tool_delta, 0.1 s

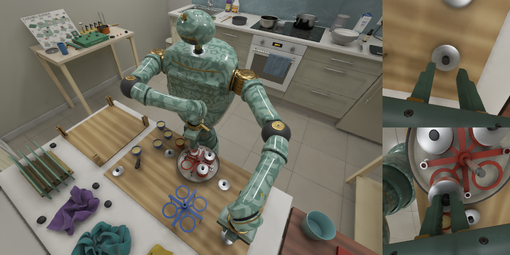R 16 652 498, 0 100 0, -39 0 -92, 12. L 142 694 136, 0 100 -1, 82 0 -57, 32. Base. Camera 773, 0 74 68, 100 0 0

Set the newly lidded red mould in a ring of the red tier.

R500499514500500500488 L500499517
